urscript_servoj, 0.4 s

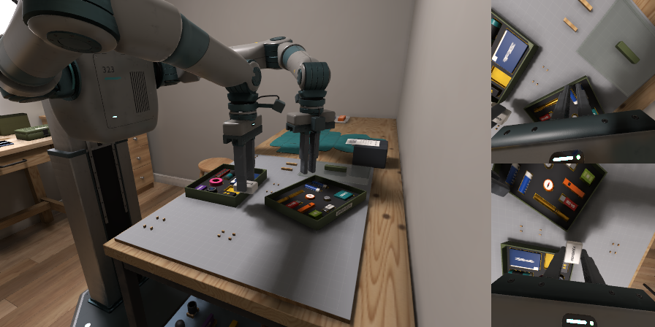R joints 103 20 -110 107 -82 72 -99, 544 -40 901, 0 -1 -100, 5 -100 1, 39. L joints 98 27 -107 89 -82 77 17, 658 140 891, -2 0 -100, 68 73 -1, 16. Torso joints 665. Base. Camera 838 -605 1180, -43 84 -34, 89 45 -4
servoj([1.8036, 0.3428, -1.9260, 1.8757, -1.4396, 1.2523, -1.7213]) # right
rq_move(177) # right
servoj([1.7044, 0.4762, -1.8627, 1.5500, -1.4330, 1.3473, 0.2925]) # left
rq_move(224) # left
set_torso([0.665])
set_base([0.000, 0.000, 0.0000])

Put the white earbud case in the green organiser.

servoj([1.8020, 0.2234, -1.9157, 1.9758, -1.4630, 1.2187, -1.4553]) # right
rq_move(197) # right
servoj([1.6597, 0.3640, -1.8601, 1.1977, -1.3975, 1.3642, 0.3666]) # left
set_torso([0.664])
set_base([0.000, 0.000, -0.0002])
